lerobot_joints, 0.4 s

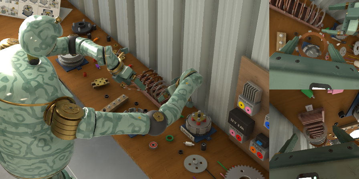R joints 79 25 -66 57 -106 90 88, 627 -111 83, -1 60 -80, -100 0 1, 110. L joints 78 13 -71 114 83 -117 -43, 485 -40 162, 50 -25 -83, 10 -94 34, 92. Torso joints 287. Base. Camera -287 -1234 1363, 41 64 -65, 82 -57 -4
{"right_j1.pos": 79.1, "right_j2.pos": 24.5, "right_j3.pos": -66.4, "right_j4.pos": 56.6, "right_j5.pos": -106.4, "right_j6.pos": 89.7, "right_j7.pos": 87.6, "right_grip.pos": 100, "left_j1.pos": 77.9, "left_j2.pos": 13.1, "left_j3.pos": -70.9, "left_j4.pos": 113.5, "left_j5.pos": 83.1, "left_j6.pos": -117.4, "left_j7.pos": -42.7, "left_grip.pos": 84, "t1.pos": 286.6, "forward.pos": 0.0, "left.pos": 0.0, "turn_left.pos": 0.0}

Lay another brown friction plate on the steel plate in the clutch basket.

{"right_j1.pos": 78.6, "right_j2.pos": 24.2, "right_j3.pos": -66.3, "right_j4.pos": 56.6, "right_j5.pos": -106.4, "right_j6.pos": 88.9, "right_j7.pos": 88.0, "right_grip.pos": 100, "left_j1.pos": 75.7, "left_j2.pos": 5.0, "left_j3.pos": -88.7, "left_j4.pos": 118.0, "left_j5.pos": 59.1, "left_j6.pos": -117.4, "left_j7.pos": -56.1, "left_grip.pos": 79, "t1.pos": 286.6, "forward.pos": 0.0, "left.pos": 0.0, "turn_left.pos": 0.0}
